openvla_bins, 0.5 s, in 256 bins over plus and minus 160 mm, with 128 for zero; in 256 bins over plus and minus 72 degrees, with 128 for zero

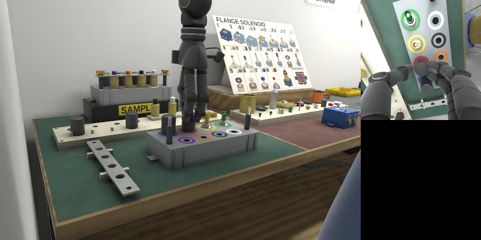R 22 -22 672, -5 96 28, 25 28 -93, 32, tips 0 -28 176, 15 26 178, -15 26 178. Base. Camera 268, 4 -96 -28

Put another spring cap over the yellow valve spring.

129 127 127 128 128 128 68 128 127 128 128 130 128 128 129 128 128 128 128
